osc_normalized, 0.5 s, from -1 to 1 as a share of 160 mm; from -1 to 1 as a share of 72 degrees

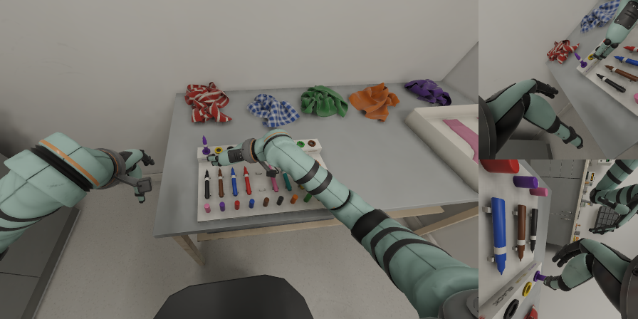R 512 -6 100, 70 29 -65, -31 95 8, 30, tips 13 18 105, 20 61 105, 5 61 105. L 399 171 177, 0 0 -100, -100 0 0, 81, tips 13 10 103, 18 -89 104, 3 -90 105. Base. Camera 151 -9 540, 61 -9 -79, -13 -99 2

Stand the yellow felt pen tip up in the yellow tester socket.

[-0.201, -0.775, -0.069, -0.087, 0.394, -0.091, 0.26, 0.000, 0.000, 0.000, 0.000, 0.000, 0.000, 0.000, 0.000, 0.000, 0.000, -0.002, 0.000, 0.000, 0.000, 0.000, -1.00, 0.000, 0.000, 0.000, 0.000, 0.000, 0.000, 0.000, 0.000, 0.000, 0.000, 0.000, 0.000]
